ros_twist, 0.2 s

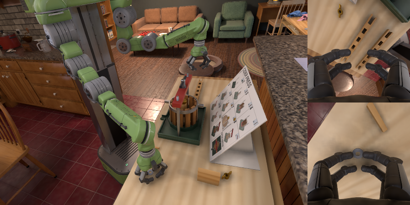R 641 -276 12, 4 -2 -100, 34 94 0, 19, tips 18 -19 131, 18 16 131, -18 13 130, -18 -12 130. L 482 377 193, 0 0 -100, -60 -80 0, 34, tips 18 25 131, 18 -25 130, -18 -25 131, -18 25 131. Base. Camera 956 -526 668, -58 58 -58, 75 65 -11

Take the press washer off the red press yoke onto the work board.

right_twist: {linear: {x: -0.001, y: -0.002, z: 0.006}, angular: {x: 0.00, y: 0.00, z: 0.00}}
right_gripper: {position: 0.017}
right_thumb: {thumb_x: 0.000, thumb_y: -0.006, thumb_z: 0.004}
right_index: {index_x: 0.000, index_y: 0.012, index_z: 0.008}
right_middle: {middle_x: 0.000, middle_y: 0.000, middle_z: 0.000}
right_ring: {ring_x: 0.000, ring_y: 0.000, ring_z: 0.000}
left_twist: {linear: {x: 0.000, y: 0.000, z: 0.000}, angular: {x: 0.00, y: 0.00, z: 0.00}}
left_gripper: {position: 0.034}
left_thumb: {thumb_x: 0.000, thumb_y: 0.000, thumb_z: 0.000}
left_index: {index_x: 0.000, index_y: 0.000, index_z: 0.000}
left_middle: {middle_x: 0.000, middle_y: 0.000, middle_z: 0.000}
left_ring: {ring_x: 0.000, ring_y: 0.000, ring_z: 0.000}
cmd_vel: {linear: {x: 0.000, y: 0.000}, angular: {z: 0.00}}
